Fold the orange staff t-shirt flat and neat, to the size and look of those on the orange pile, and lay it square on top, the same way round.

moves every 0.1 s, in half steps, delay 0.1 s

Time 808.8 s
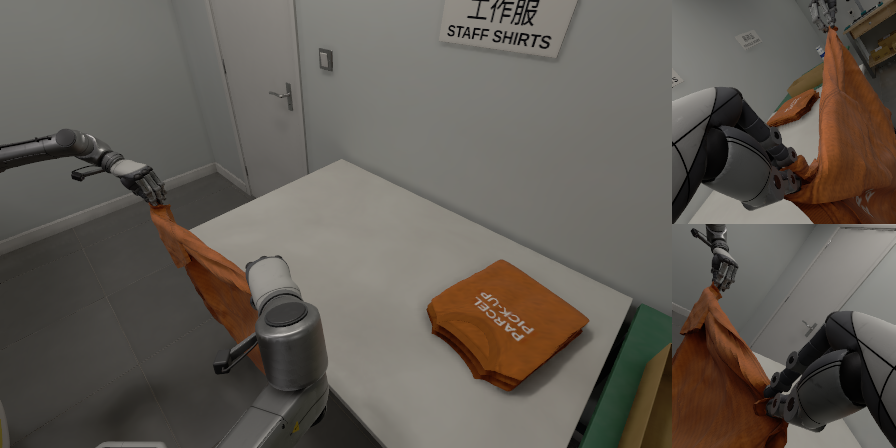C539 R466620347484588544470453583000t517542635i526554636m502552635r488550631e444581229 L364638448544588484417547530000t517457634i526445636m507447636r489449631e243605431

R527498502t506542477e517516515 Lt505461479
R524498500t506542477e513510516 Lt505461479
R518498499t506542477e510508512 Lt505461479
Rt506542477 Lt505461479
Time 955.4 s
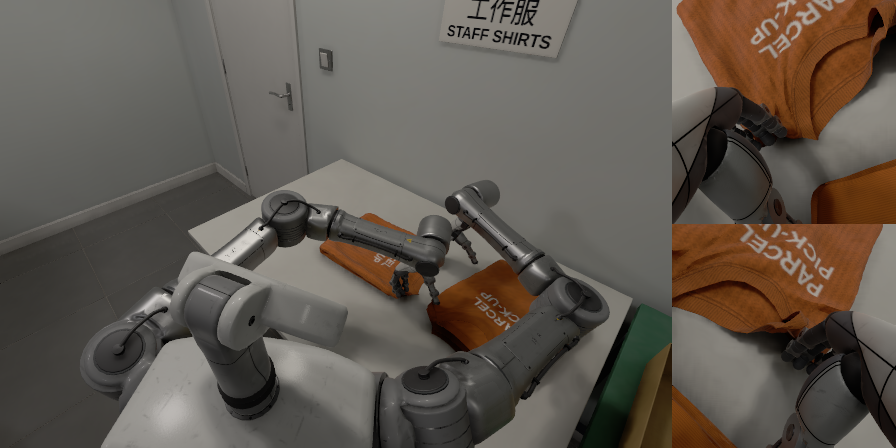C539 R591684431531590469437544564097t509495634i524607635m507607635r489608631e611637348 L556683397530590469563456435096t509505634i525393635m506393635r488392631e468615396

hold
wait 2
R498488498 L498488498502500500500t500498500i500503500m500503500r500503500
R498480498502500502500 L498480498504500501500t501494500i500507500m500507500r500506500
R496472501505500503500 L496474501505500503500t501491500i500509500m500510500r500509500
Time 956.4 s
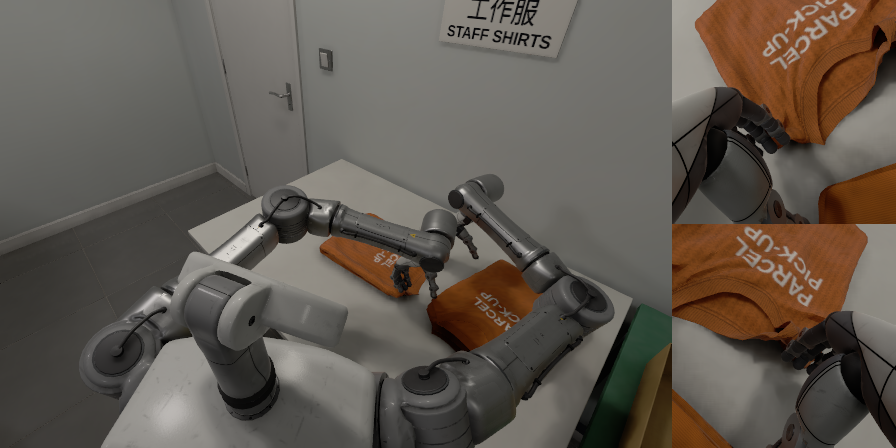C539 R590678432528592472436540566097t509495634i524607635m507607635r489608631e612635348 L555677398527592473564462434074t511495634i525405635m506405635r488404631e469611394

R487468508505500505500 L485470509507500507500t501484500i500508500m500505500
R484470511505500505500 L484472511507500507500t500499500i500501500m500501500
R482474515507502507500 L480474514509500507500i500498500m500499500e503474493
R481476518507502507500 L478478514509500507500i500496500e503464491
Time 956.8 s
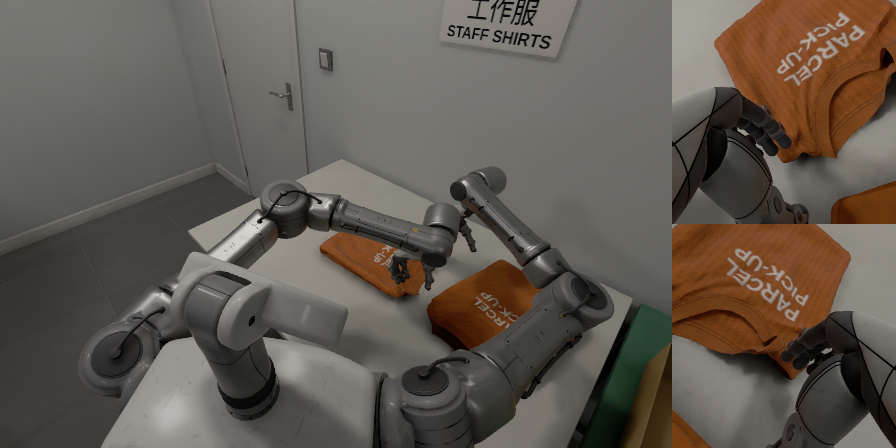C539 R587672434524594475434535567097t509495634i524607635m507607635r489608631e611633349 L552672400522595478566469432062t512487634i525409635m506408635r488405631e470606393

R479478518507500505500 L476478516508500509500e502458487
R477482520507500505500 L475482519508500509500e501472492
R475486520505500505500 L473486521507500507500e496486499
R473490523505500505500 L473490521507500507500e492492501
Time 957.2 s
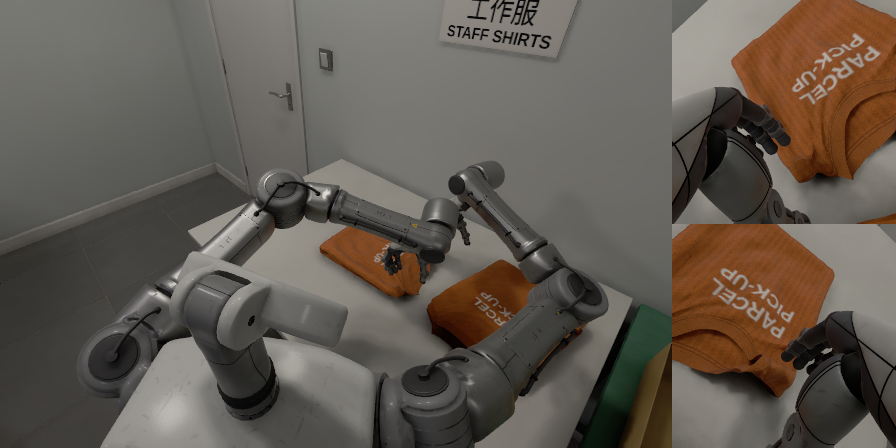C539 R583668439520596479434529569097t509495634i524607635m507607635r489608631e610633351 L547668404516597483568477430069t512492634i525406635m506406635r488405631e469598392

R473492523505500505500 L473492521507500507500
R475492522507500505500 L475494519507500505500
R477494520507500505500 L475496519507500505500
R479496518 L477496518505500505500
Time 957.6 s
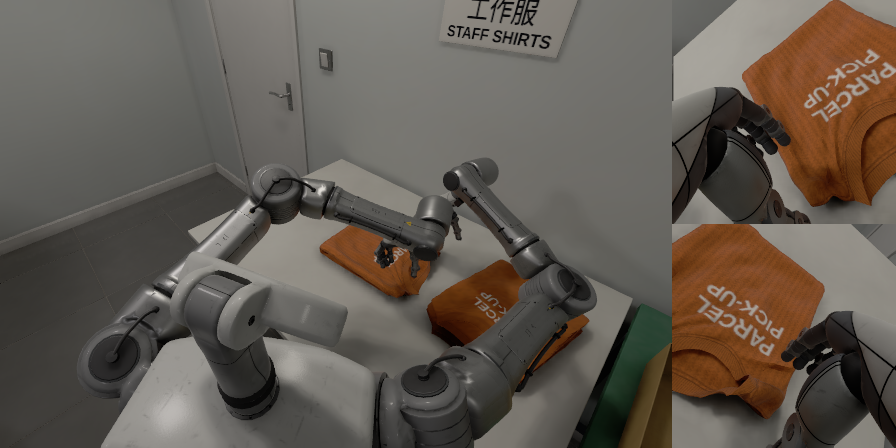C539 R578667444516597483432524570097t509495634i524607635m507607635r489608631e607633354 L542667409513598488569482429069t512492634i525406635m506406635r488405631e466596393

R480498516502500502500 L480498514
R487498508502500502500 L487498508502500502500
hold
hold
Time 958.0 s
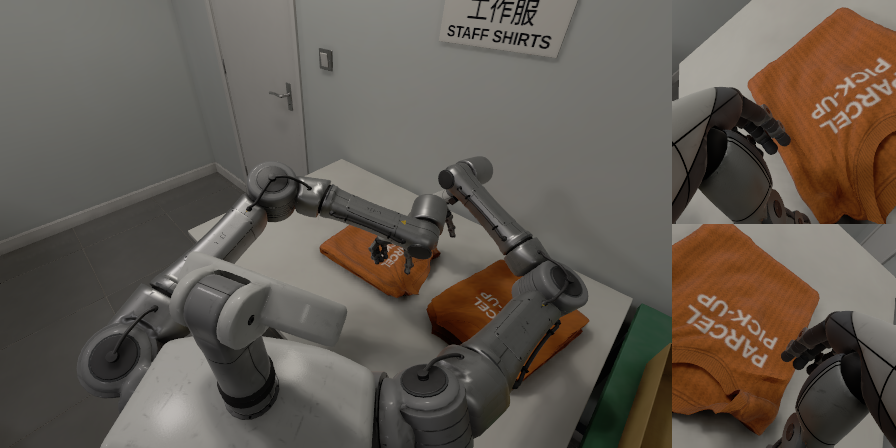C539 R575667447515598484432521570097t509495634i524607635m507607635r489608631e605634357 L539667412510599490569486429069t512492634i525406635m506406635r488405631e464596394

hold
R495504497500500498500
R491510495
R491514493497500496500
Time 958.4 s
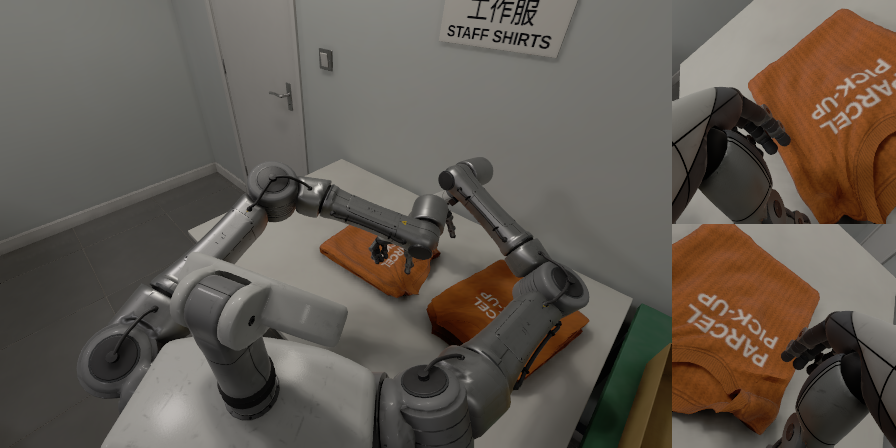C539 R575668447515598484432522570097t509495634i524607635m507607635r489608631e606634357 L539667412510599490569486429069t512492634i525406635m506406635r488405631e465596394

R493514493
R491514493495498497500
R491514493495498497500
R491514493497500496500
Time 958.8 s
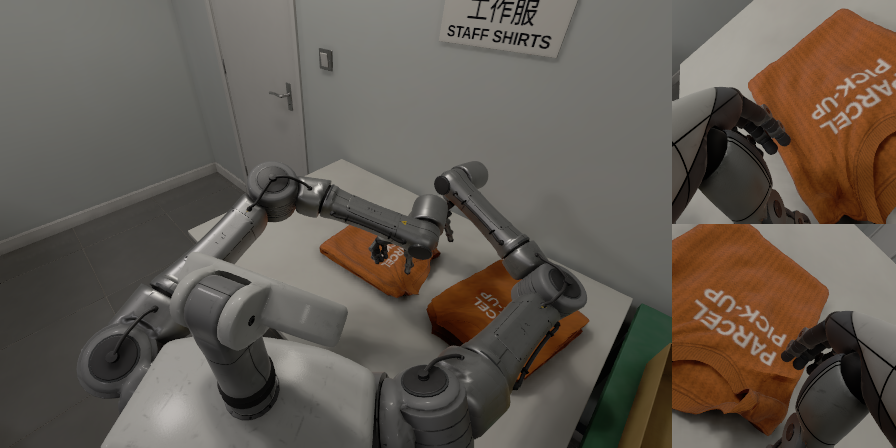C539 R574671446517597482432525569097t509495634i524607635m507607635r489608631e605636357 L539667412510599490569486429069t512492634i525406635m506406635r488405631e465596394

R491516493497500496500
R491518493495500497500
R493518493495500495500
R493516495495500495500
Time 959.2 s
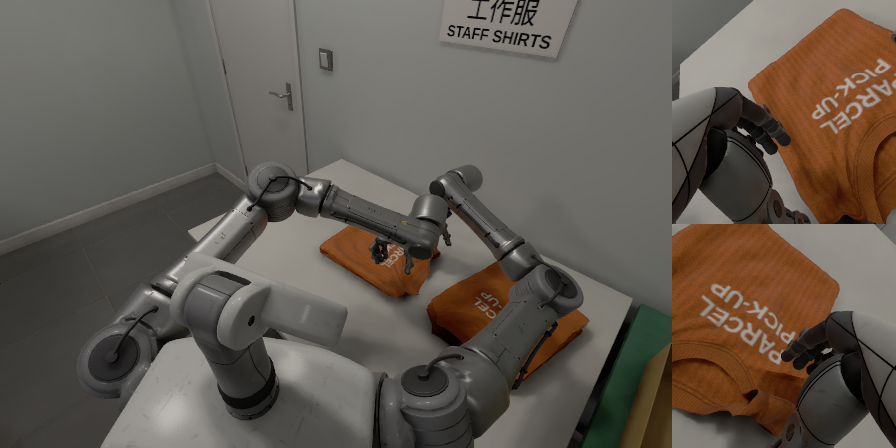C539 R572675445520596479433528569097t509495634i524607635m507607635r489608631e605637357 L539667412510599490569486429069t512492634i525406635m506406635r488405631e465596394

R495516495497500494500
R497516494497500494500
R499518492495500495500
R499516492495500497500e495500507
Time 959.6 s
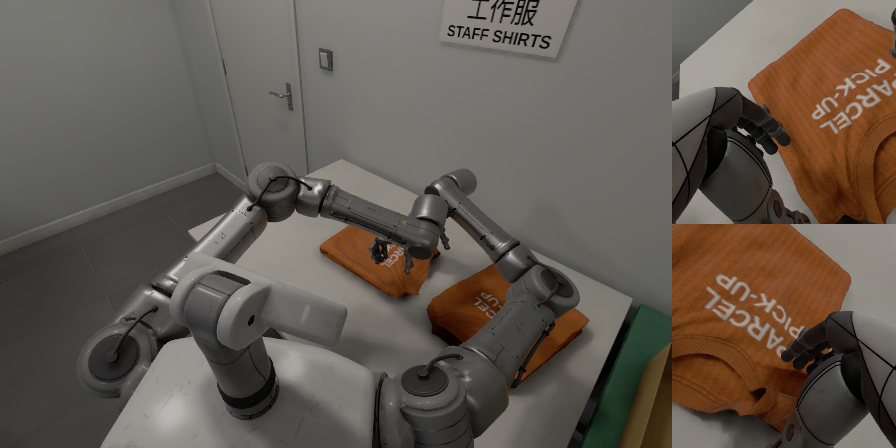C539 R572679444523594477434533568097t509495634i524607635m507607635r489608631e604638358 L539667412510599490569486429069t512492634i525406635m506406635r488405631e465596394

R501514492495500497500
R503508491495500497500
R504506489497500496500
R508502486497500496500
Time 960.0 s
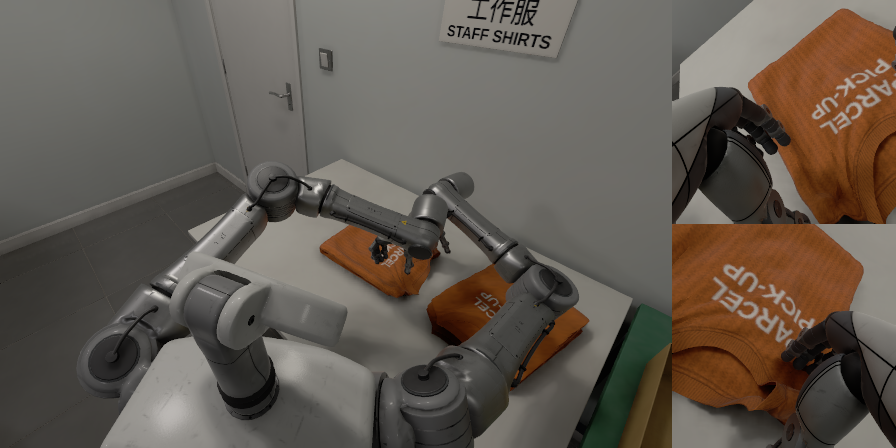C539 R573682442525593473435537566097t509495634i524607635m507607635r489608631e604638358 L539667412510599490569486429069t512492634i525406635m506406635r488405631e465596394

R513500484
R515500481498500498500
R517500479
R518500477498500498500
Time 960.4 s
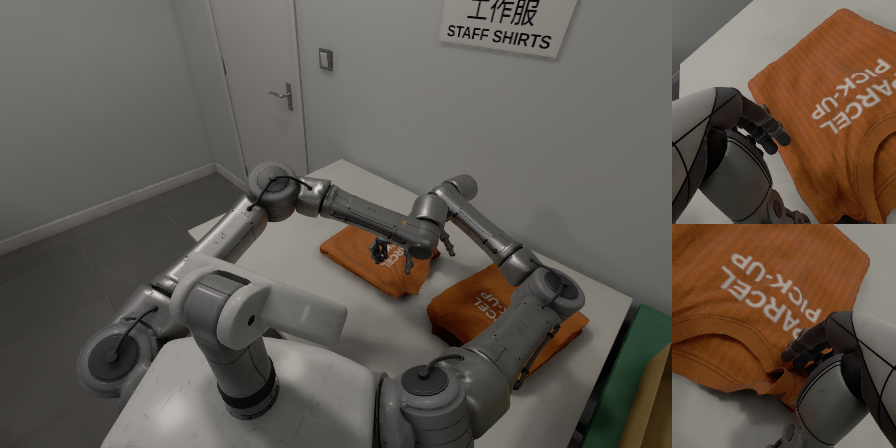C539 R576683439527592472436539566097t509495634i524607635m507607635r489608631e605638356 L539667412510599490569486429069t512492634i525406635m506406635r488405631e465596394

R520498476497500496500
R516500477
R515500479
R517502481498500498500
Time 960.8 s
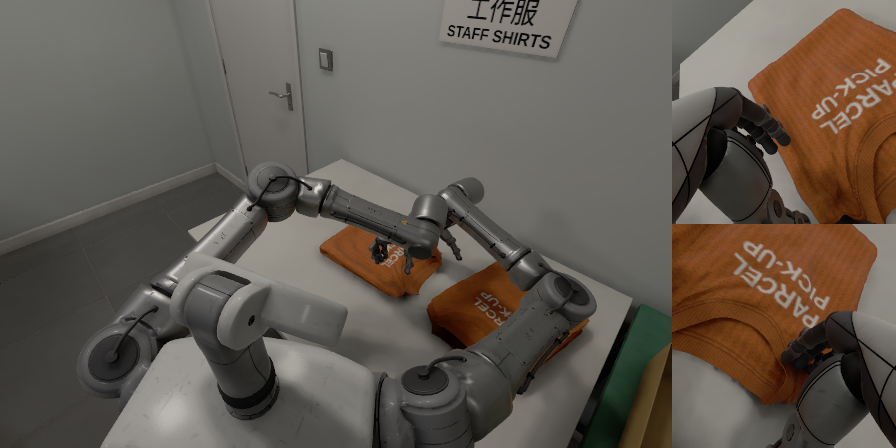C539 R580683435528591471436541565097t509495634i524607635m507607635r489608631e608638352 L539667412510599490569486429069t512492634i525406635m506406635r488405631e465596394

R515502481
R513504482498500498500
R513502484
R515502483497500496500
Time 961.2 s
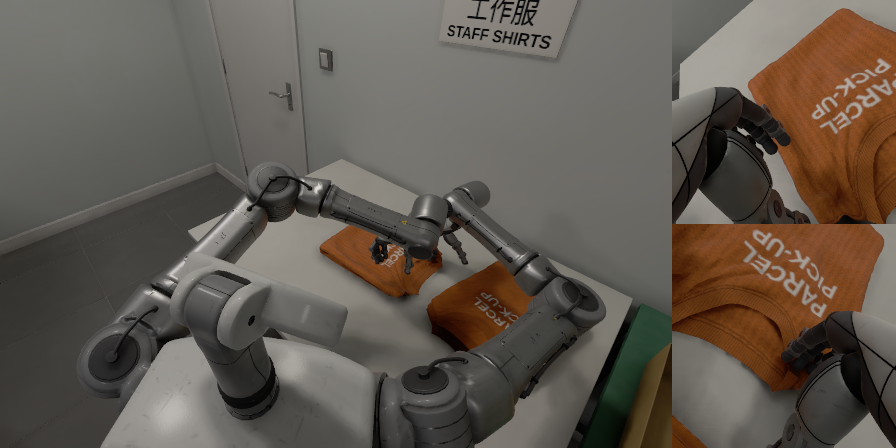C539 R584684431529591470436542565097t509495634i524607635m507607635r489608631e611638349 L539667412510599490569486429069t512492634i525406635m506406635r488405631e465596394

R513502484
R513502484
R513502484
R511502484
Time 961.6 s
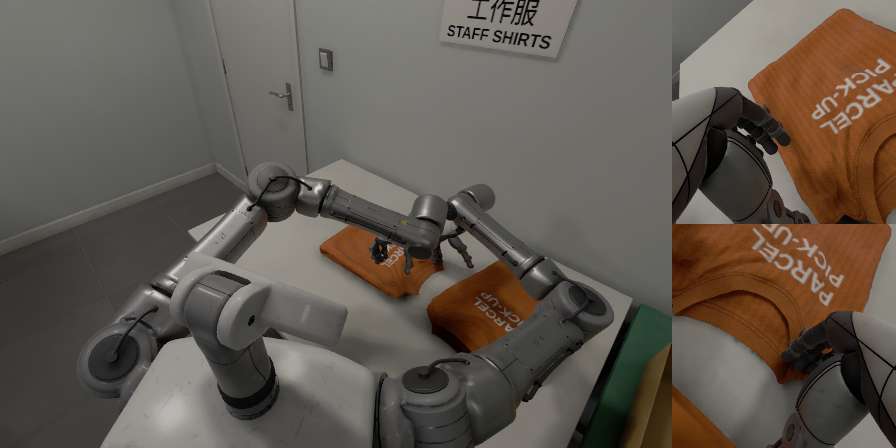C539 R587685428530590469437543564097t509495634i524607635m507607635r489608631e612637346 L539667412510599490569486429069t512492634i525406635m506406635r488405631e464596394

R510502486
R510500486
R512500488
R510500488
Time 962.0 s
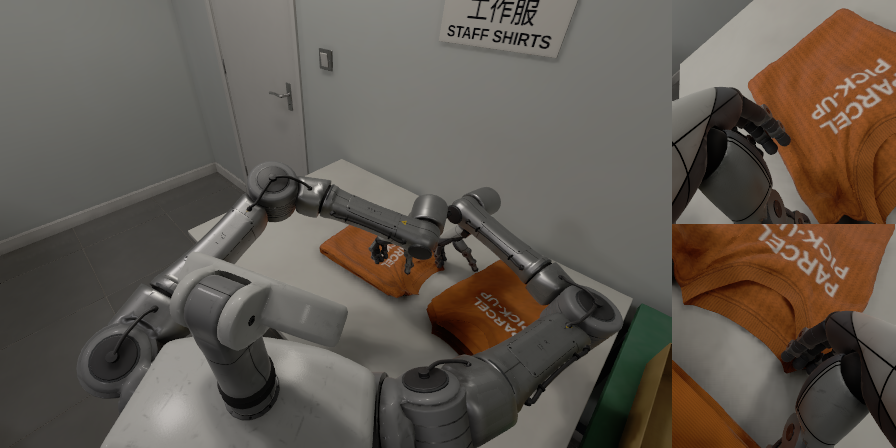C539 R590686425530590469437543564097t509495634i524607635m507607635r489608631e614637343 L539667412510599490569486429069t512492634i525406635m506406635r488405631e464596394

R508500488
R508500488
R508500488
R507498491
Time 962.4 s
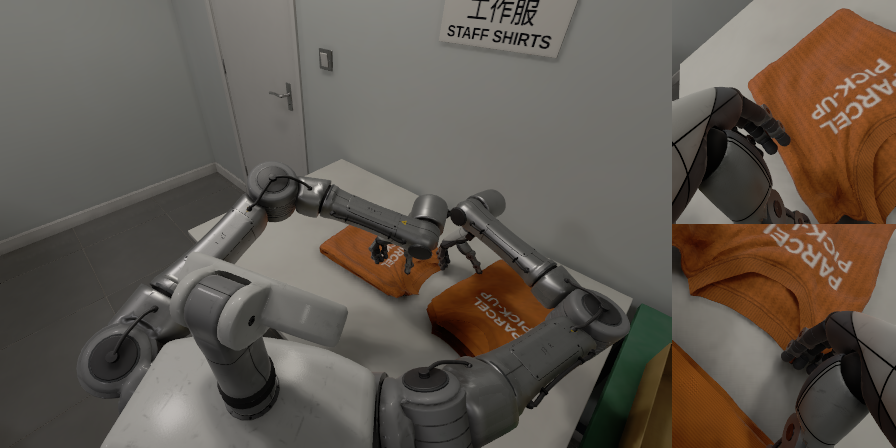C539 R592686423530590469437543564097t509495634i524607635m507607635r489608631e615637341 L539667412510599490569486429069t512492634i525406635m506406635r488405631e464596394

R505498491
R503498493
hold
hold
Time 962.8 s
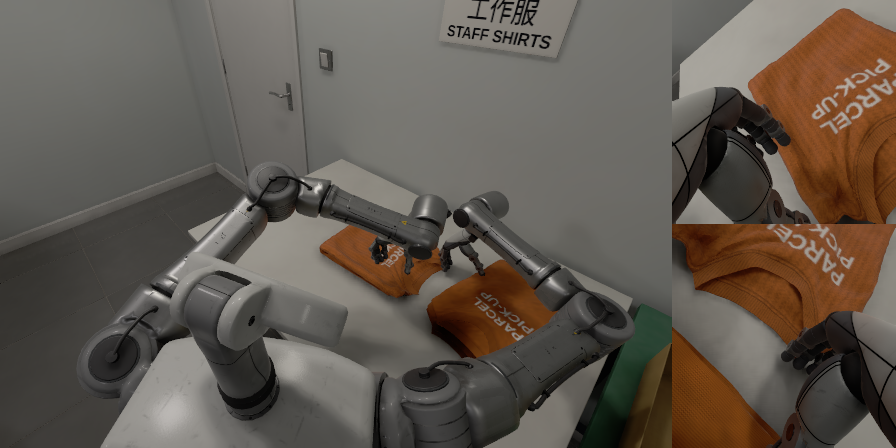C539 R594687422530590469437543564097t509495634i524607635m507607635r489608631e616637339 L539667412510599490569486429069t512492634i525406635m506406635r488405631e464596394

hold
R496490501502500502500t501504500i500496500m500496500r500496500 L496500499
R496482503t501507500i500493500m500493500r500492500 L494500501502498502500
R496476503505500503500t502510500i500490500m500490500r500490500 L494502503
R495474505507500505500t501506500i500495500m500495500r500494500 L495502505502500502500
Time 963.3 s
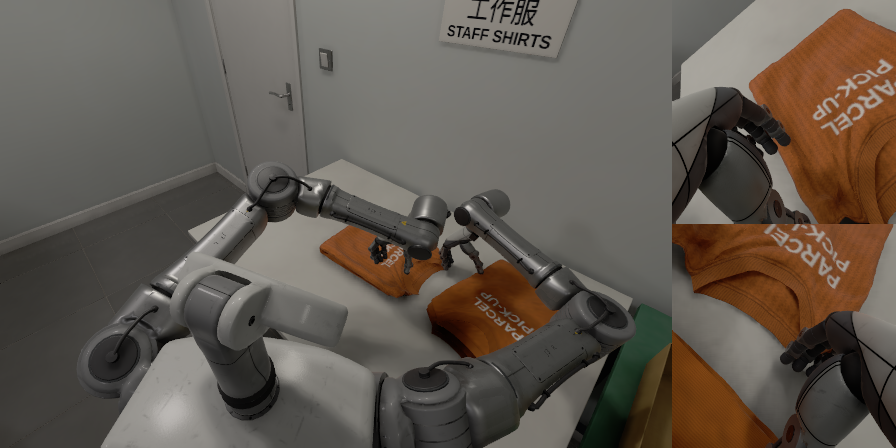C539 R593685423530591470436542565086t510500634i524602635m507602635r489602631e616636339 L539667412510599491570487429069t512492634i525406635m506406635r488405631e464596394

R493472505507500507500t501505500i500495500m500495500r500494500 L493502505502500502500
R491470508508498509500t500502500i500499500m500499500 L493502505503500504500
R490470512508498509500t500512500i500493500m500496500 L493504507503498504500
R489472516508500509500t500501500i501499500m500499500 L493504507
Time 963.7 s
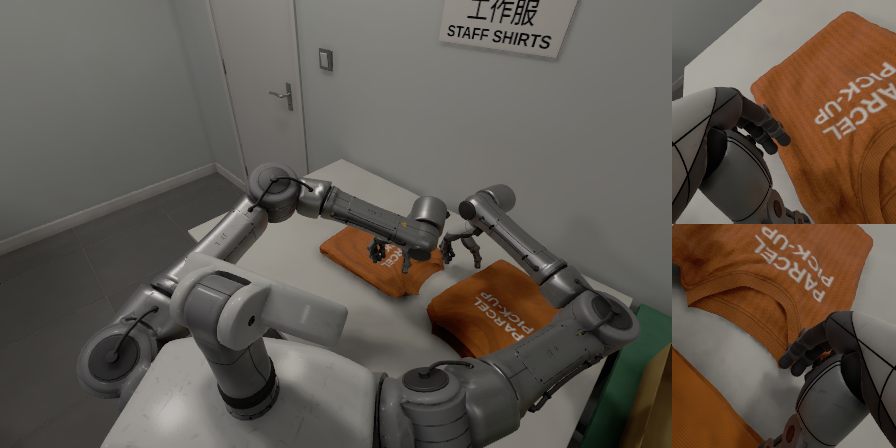C539 R592679425525594475434535566075t511506634i524596635m507597635r489595631e617635338 L538668414508599492570489429069t512492634i525406635m506406635r488405631e465596394

R485474519508500509500t500505500i500497500m500498500 L491504508503500504500
R481476521510500509500t499497500i500501500m500498500 L491504508505500503500
R478478526510498509500 L493504507505498503500
R474480529510498509500m500499500 L493504507505498503500
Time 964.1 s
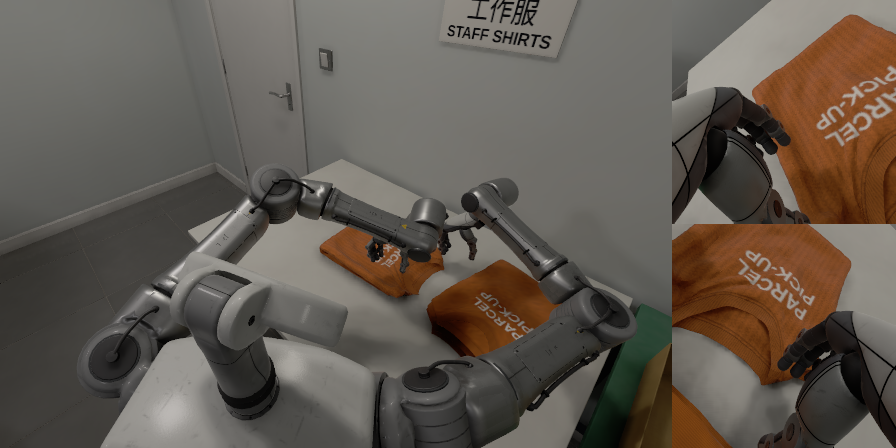C539 R589675429519596481432527568068t512510634i525593635m506594635r489595631e616635340 L537670416506600495571492430069t512492634i525406635m506406635r488405631e465597394

R471482533510500510500 L491506508
R472486535512500510500 L489506508503500504500
R468490538512500508500 L491504510503498504500
R466492540510498509500 L493504507505498503500
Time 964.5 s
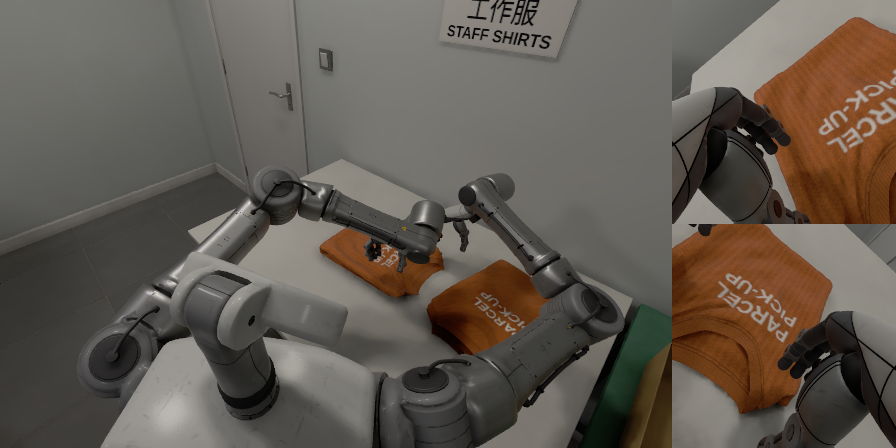C539 R583672437512599488430517569069t512508634i525594635m506594635r489595631e614636344 L535671418503600497571496430069t512492634i525406635m506406635r488405631e466598394

R467494542510498509500 L493504507
R465498543510500509500e479506532 L491504508502500502500
R464500541510500509500e479506532 L491502508503498504500
R466502540509500507500e475512535 L493502505
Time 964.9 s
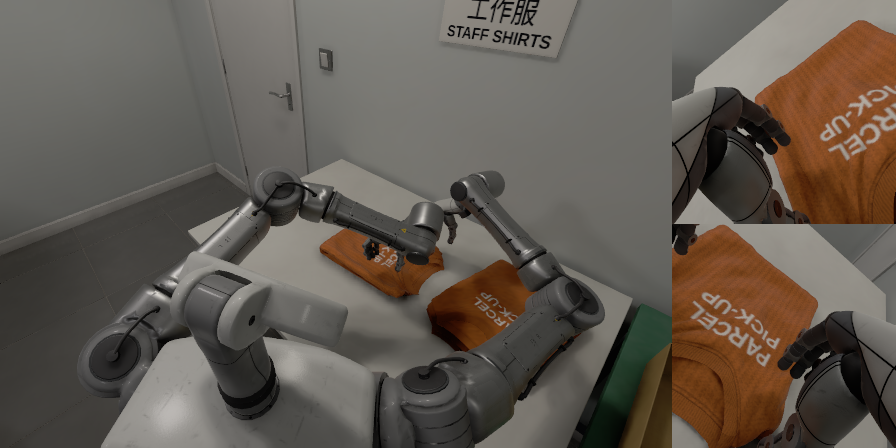C539 R576672446506600494429509570069t512508634i525594635m506594635r489595631e610638350 L534672420501600499572498431069t512492634i525406635m506406635r488405631e466599394

R468504538507500507500 L494502503504500501500
R468504536507500507500 L495502505504500501500
R471504533507500505500 L494502503
R474502529507498503500 L494502503500500502500
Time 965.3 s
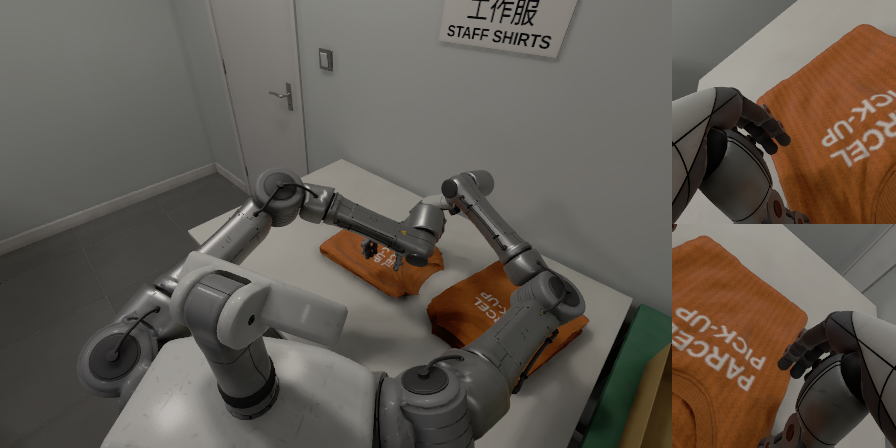C539 R570673455501600498428502570069t512508634i525594635m506594635r489595631e606640355 L533673422499600501572501431069t512492634i525406635m506406635r488405631e467599394

R484500515
R492500503502500502500
hold
hold
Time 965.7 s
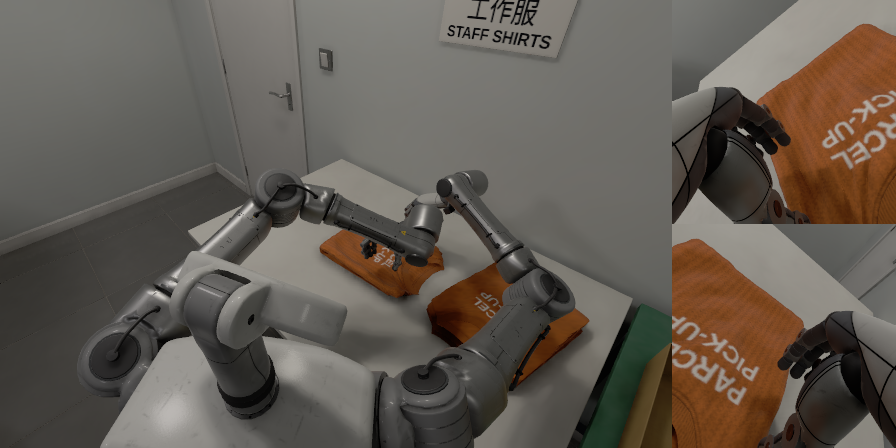C539 R567674458499600501428499569069t512508634i525594635m506594635r489595631e603641358 L533674422499600501572502431069t512492634i525406635m506406635r488405631e467600394

R498502498 L498504498
R498510498 L498510498
R497516496 L497518496
R497520496 L497520496
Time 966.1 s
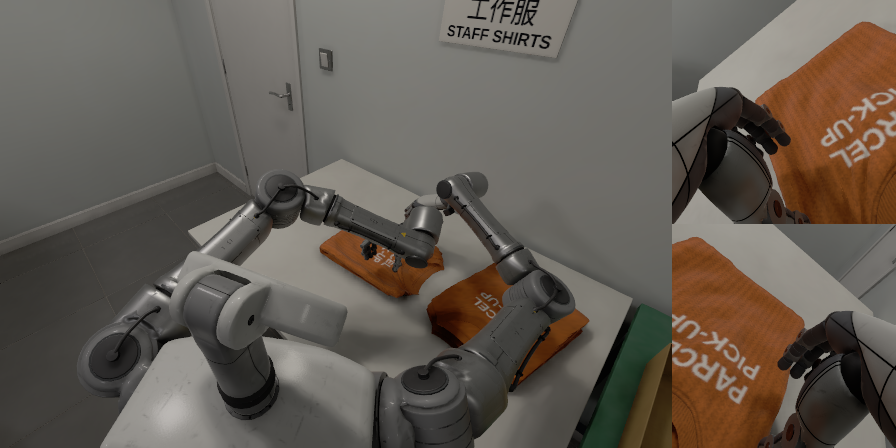C539 R567675458499600501428499569069t512508634i525594635m506594635r489595631e603642358 L533675422499600501572502431069t512492634i525406635m506406635r488405631e467600394

R497522496 L497524496
R495524497 L496524499
R495526497 L496526499
R495528497 L495526497e508516499
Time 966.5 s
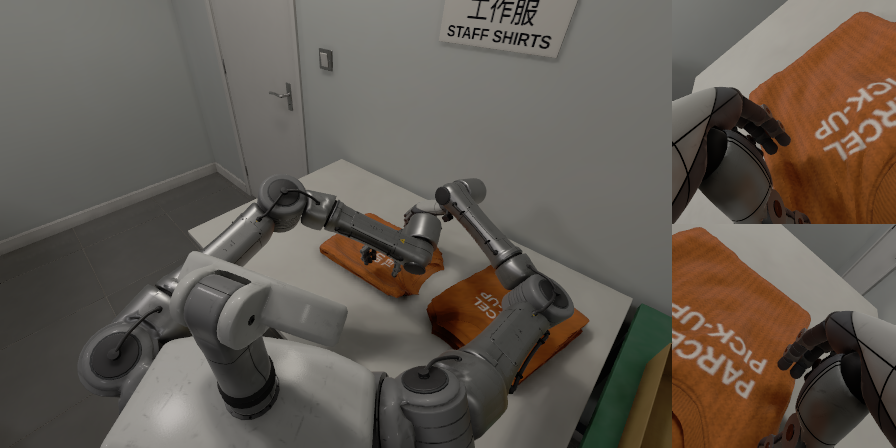C539 R567680458499600501428499569069t512508634i525594635m506594635r489595631e603645357 L533680422499600501572502431069t512492634i525406635m506406635r488405631e467603394

R497528494 L497528496
R497526494 L497526496
R497524496 L497524496
R496520499 L498520498
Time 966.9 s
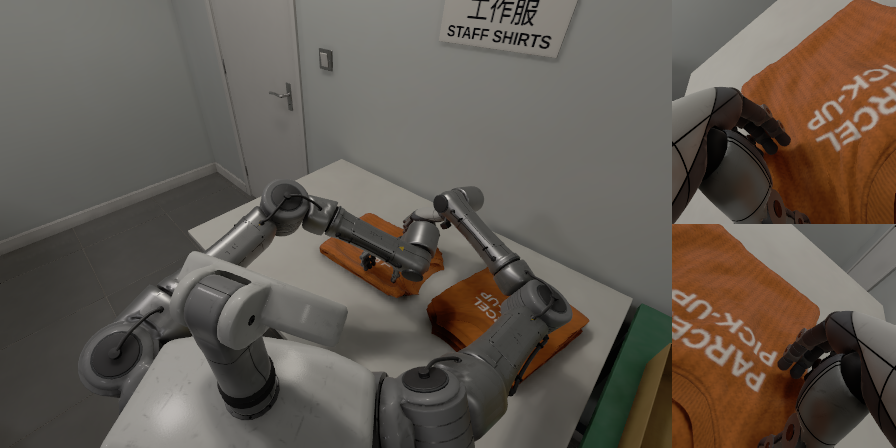C539 R567686457499600501428499569069t512508634i525594635m506594635r489595631e603648356 L533686422499600501572502431069t512492634i525406635m506406635r488405631e468606394

R497518496 L498518498502500498500
R497514496 L496514499
L495508497
R498500498
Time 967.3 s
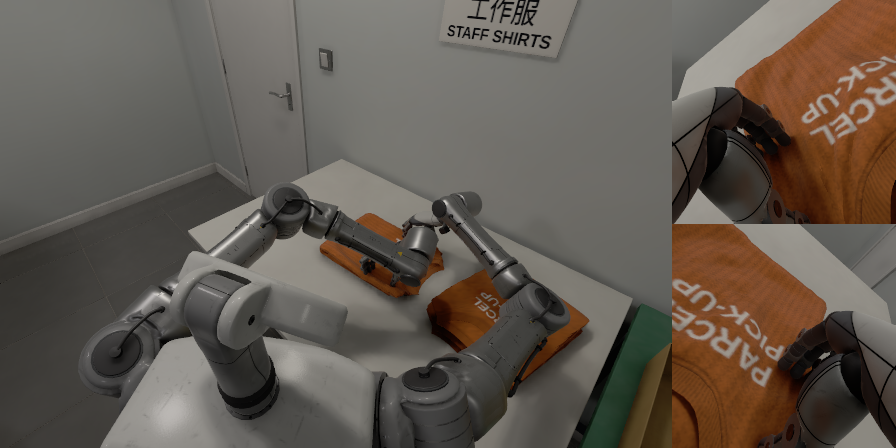C539 R567690457499600501428499569069t512508634i525594635m506594635r489595631e603650356 L533690422499600501572501431069t512492634i525406635m506406635r488405631e468609395

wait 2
R498498498 L498500498
R498502498 L498502498
R498504498 L498504498
R498506498 L498504498
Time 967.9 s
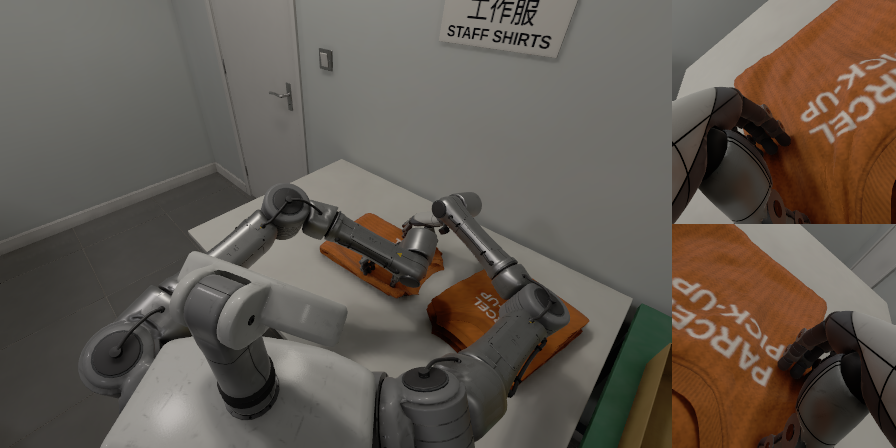C539 R567691457499600501428499569069t512508634i525594635m506594635r489595631e603650356 L533691422499600501572501431069t512492634i525406635m506406635r488405631e468609395

R498504498 L498504498
R497504496 L498504498
L498504498
R500502498
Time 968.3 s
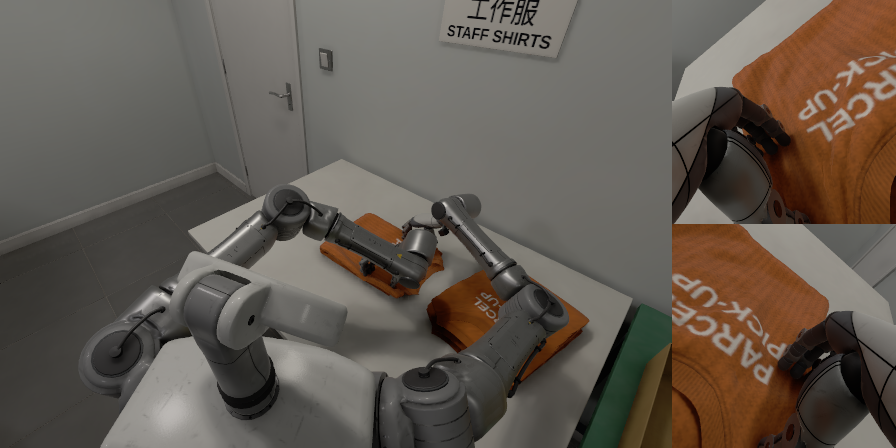C539 R567692457499600501428499569069t512508634i524594635m506594635r489595631e603651355 L533692422499600501572501431069t512492634i525406635m506406635r488405631e469610395

hold
R498502498 L498502500
R498504498 Lr500501500
L498502498
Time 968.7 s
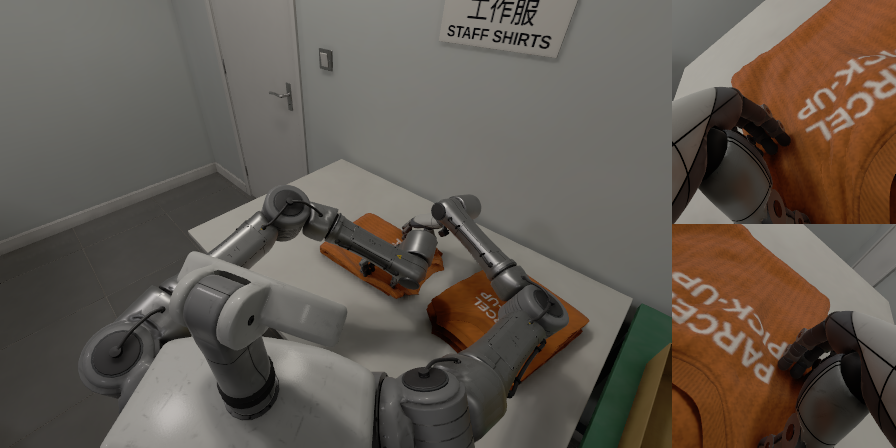C539 R567693457499600501428499569069t512508634i524594635m506594635r489595631e603651355 L533693422499600501572501431069t512492634i525406635m506406635r488405631e469611395

R498502498m500499500 L500502498
R498502498t500499500i501500500
R498504498 L498502498
R500504498 L498504498r501501500
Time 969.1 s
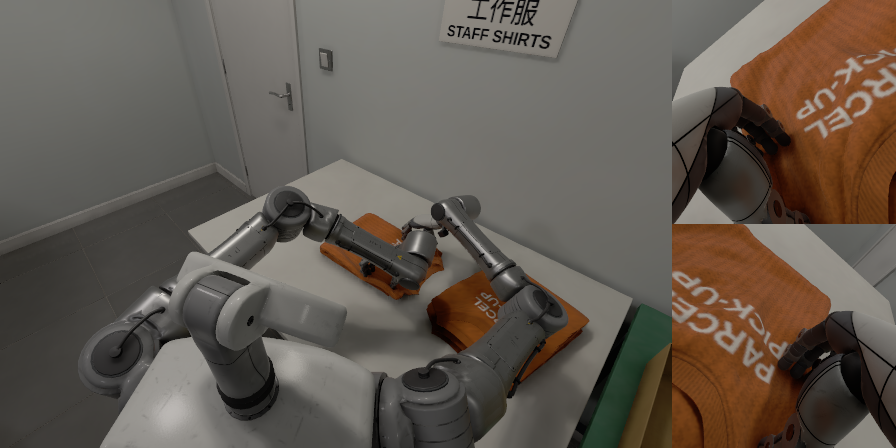C539 R567693457499600501428499569070t512508634i525594635m506594635r489595631e602652356 L533693422499600501572501431069t512492634i525406635m506406635r488406631e469611395

Lm500500501
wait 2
R498504498i500499500
L498504498
R500506498m500499501 Lr499500500
hold
L498506498
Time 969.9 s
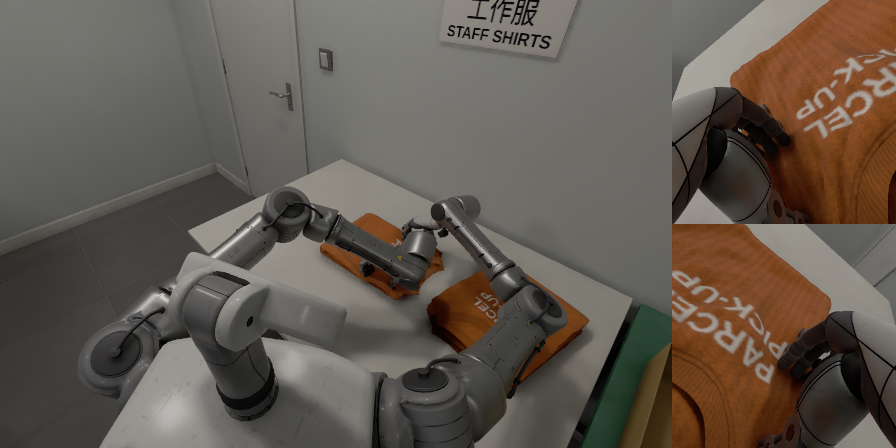C539 R567693457499600501428499569070t512508634i525594635m507594636r489595631e602652356 L533693422499600502572502431069t512492634i525406635m506406636r489406631e469611395

R497506496
R497508496m500499500
R500508498 Lm501499500
hold
Lm500499499
Rm500499500 Lr500501501
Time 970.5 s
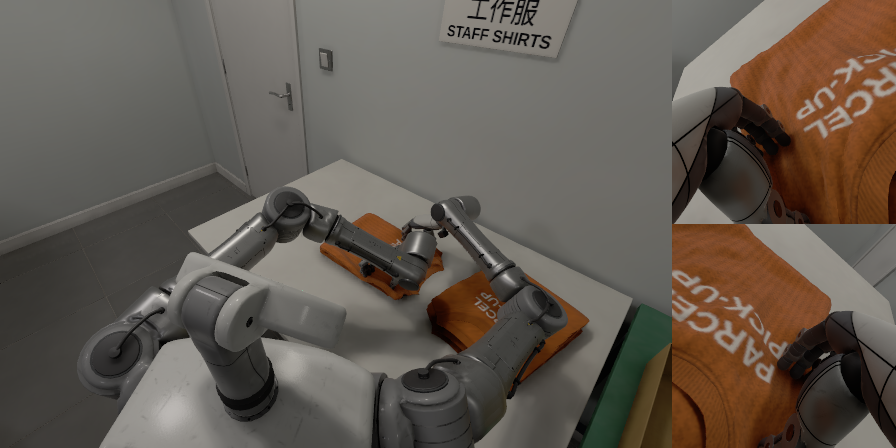C539 R567693457499600501428499569070t512508634i525594635m507594636r489595631e602652356 L532693422499600502572502431069t512492634i525406635m507406635r488406631e469612395

hold
Ri499500501
hold
Rm500499499 Lm500500501
Lr501500500
R498508498t501503500i500500499m500496500r500496500 Lt501497500i500503500m500503501r500503499
R496508501t501505500i500499499m500495500r500495500 L496506501t501495500i500505500m500505500r500504499
R494506501i500498499r500495500 L494506503r500504500
R494506503t501505500i500495500m500495500r500495500 L492506503t501495500i500505500m500505500r500505500
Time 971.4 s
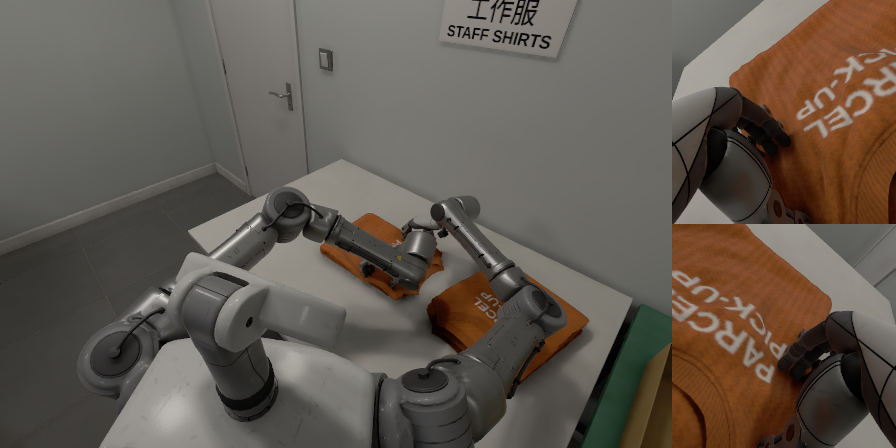C539 R567694457499600501428499569068t512508634i524593635m507592635r489592631e602652356 L532693422499600502572502431066t512491634i525408635m506408635r488408631e469612395

R492508503t501505500i500495500m500495500r500495500 L492506503t501495500i500505500m500505500r500505500
R492508503t501505500i500494500r500495500 L492506503t501495500i500505500m500505500r500505500
R494506503t501505500i500495500m500495500r500495500 L494506503t501495500i500505500m500505500r500505500
R494506503t501506500i500495500r500495500 L494506503t501495500i500505500m500505500r500505500
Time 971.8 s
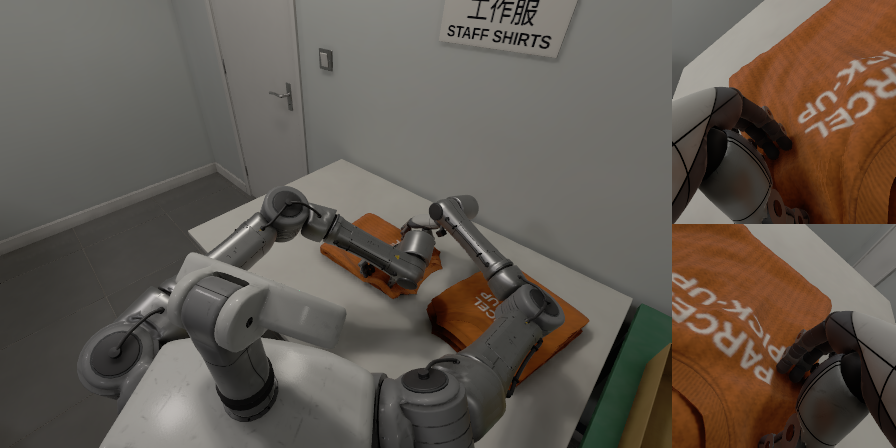C539 R566694458499600501428499569062t512510634i524588635m507588635r489586631e601652357 L531693423500600502572502431059t512488634i525413635m506414635r488413631e468611395

R494506503i500495500m500496500r500495500 L492506503t501495500i500505500m500505500r500505500
R492506503t501506500i500495500m500496500r500495500 L492506503t501495500i500505500m500505500r500505500
R492508503i500495500m500496500r500495500 L492506503t501495500i500505500m500504500r500505500
R494508503t501506500i500495500m500496500r500495500 L492508503t501495500i500505500m500504500r500505500
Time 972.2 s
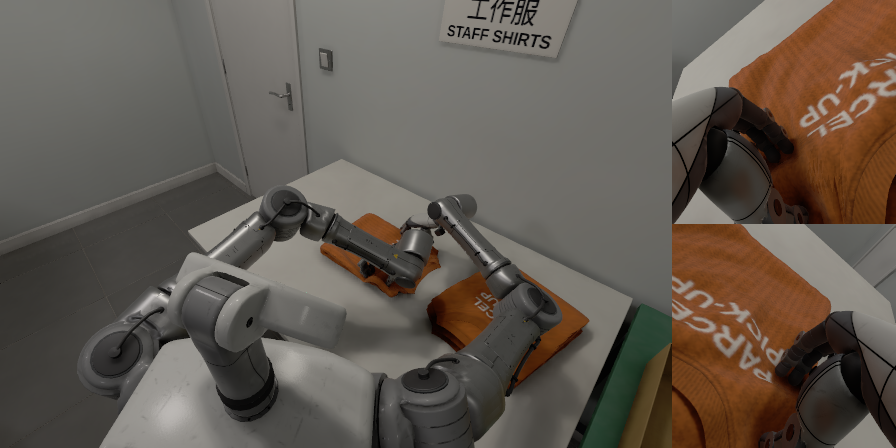C539 R565693459499600501428499569055t512512634i525583635m507583635r489580631e600652358 L531693424500600502572501431051t513486634i525418635m506419635r488419631e467611396

R494508501i500495500m500496500r500495500 L492508503t501495500i500505500m500504500r500505500
R494508503t501506500i500495500m500496500r500495500 L492506501t501495500i500505500m500504500r500505500
R492508503i500495500m500496501r500495500 L492508501t501495501i500505500m500504501r500505500
R492508503t501506501i500495500m500496501r500495500 L492508503t501495501i500505500m500504501r500505500
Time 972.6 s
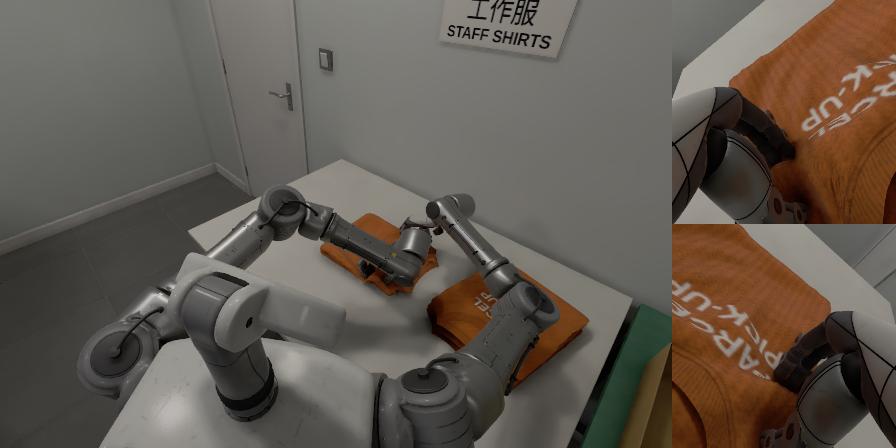C539 R564693460499600501428499569048t513514634i525579635m506579635r489574631e600652359 L530693425500600502572501431044t513483634i525423636m506423635r488425631e466611397

R492508501i500495500m500496500r500495500 L492506503t501494500i500506500m500504500r500505500
R494508503t501507500i500495500m500495500r500495500 L492508503t501492500i500506500m500505500r500505500
R492508503t501503500i500495500m500495500r500495500 L492508503t501492500i500506500m500505500r500505500
R492508503i500495500r499495500 L492508503t501497499i500507499r500505500
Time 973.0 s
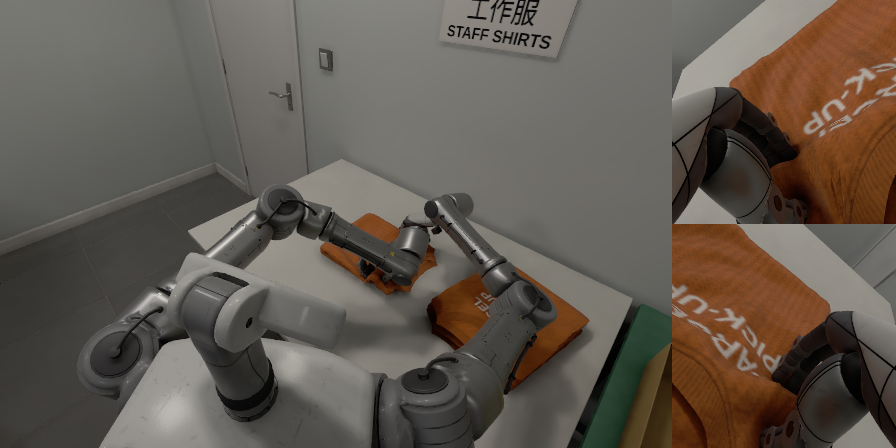C539 R563693461500600501428499569042t513515635i525574636m507574635r489569631e599652360 L529693425500600502572501431037t513481635i525428636m506428635r488430631e465611397

R492508503i500494500m500495500r499495500 L492508503t500498499i500507499m500505500r500505500
R494508503i500494500m500495500r500494500 L492508503i500507499m500505500r500505500
R494508503i500494500r500494500 L492506503m500505500r500505500
R492508501i500493499m500495500r500494500 L492508503i499505500m500505500r500506500
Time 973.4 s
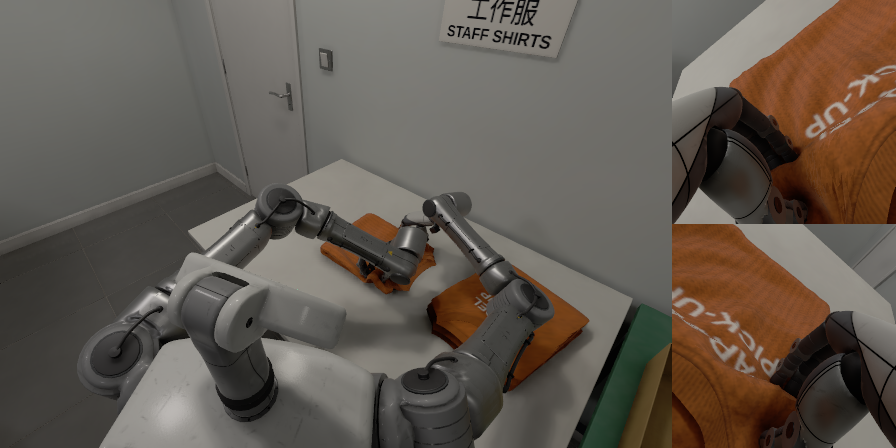C539 R562693462500600501428499569039t512514634i525568636m507569635r488563632e598652361 L528693426500600501572501431032t513483634i525434635m506434635r488436632e464611398

R494508501i500493499m500495500r500494499 Li499505500m500505500r500506500
Ri500494499m500495500r500493499 Li500505500m500505500r500506500
Ri500495500m500495500r500494499 Li500506500m500505500r500506499
Ri500495500m500495500r500495500 Li500507500m500505500r500507499
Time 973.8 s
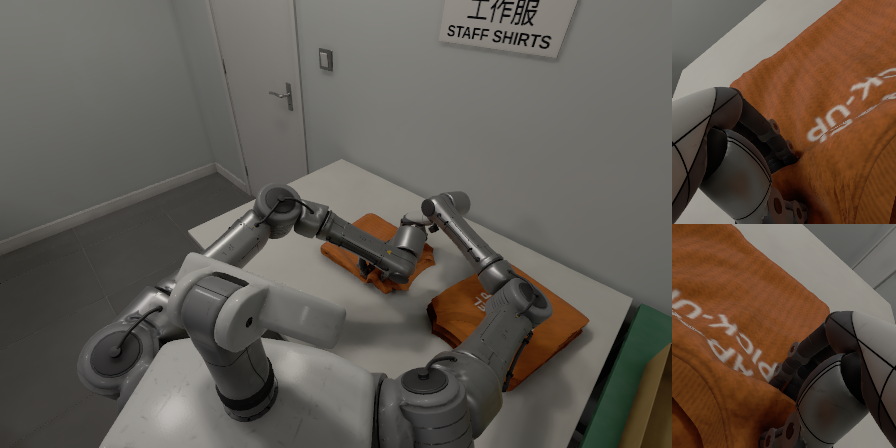C539 R561693462500600501428499569034t512513634i525561635m507564635r489557632e597652361 L527693427500600502572501431028t513483634i525439636m506439635r488442632e464611398

R498508498i500495500m500495500 L498508498i500507499m500505500
Ri500494500m500495500 Li500508498m500506500
Ri499494499m500494499 Lm500506500
Ri499494499m500494500 Lm500506500
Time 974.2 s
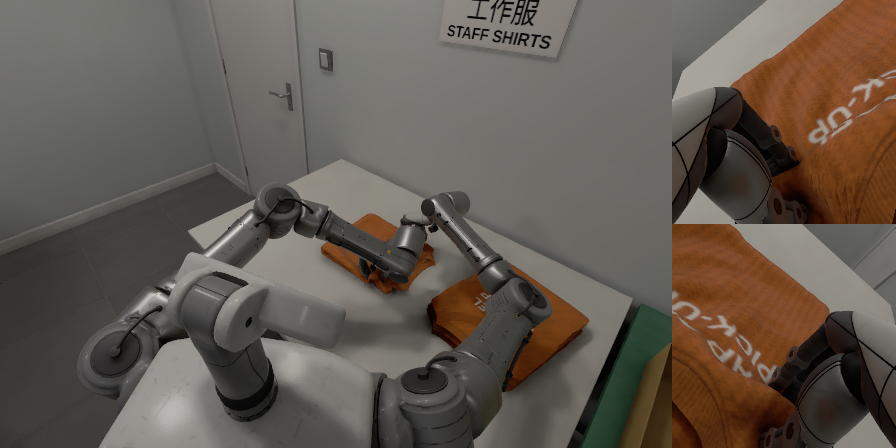C539 R561693462500600501428499569030t512512634i526557636m507560636r488553632e597652361 L527693427500600502572501431024t513484634i526445636m507443636r488447632e464611398

Rt502518498i498495498m500497498 Lt503476497i497509496m499505497
Rt504534494i497487495m499493496 Lt504461490i494517492m499509494
Rt506548486i495481490m499489493 Lt506450483i493522488m499512492
Rt506547483i495481489m499487494 Lt505456484m499511494
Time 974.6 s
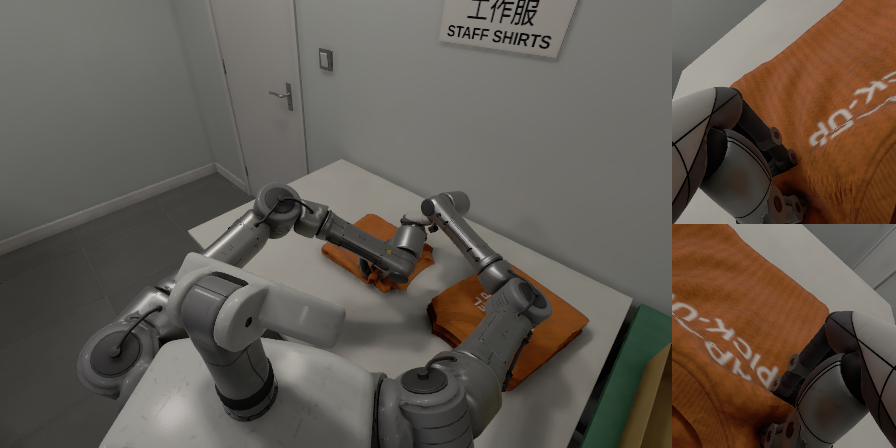C539 R561693462500600501428499569017t513520634i524549634m507556635r488552632e597652361 L527693427500600501572501431012t514477634i525450634m506448634r488448631e464611398

Rt505543483i494481489m499488495 Lt505458484i493520489m500512494
Rt505542484m499488495 Lt505458483m501513494
Rt505542484m499487495 Lt505457483
Rt505543483m501487494 Lt505457483
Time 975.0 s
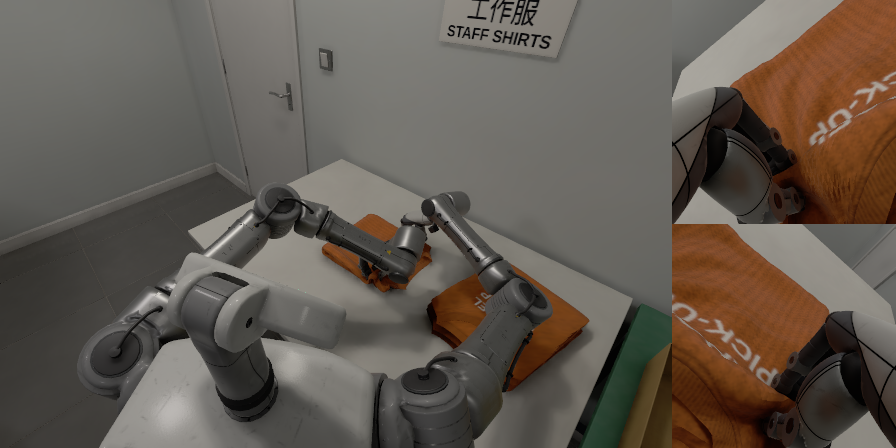C539 R561693462500600501428499569009t515526634i524550634m504553634r488553632e597652361 L527693427500600501572501431009t515474634i525450634m505448635r488447632e464611398

Rt505544483 Lt505456482
Rt505544483 Lt506456482
Rt506544482 Lt506456482
Rt506545482 Lt506456482
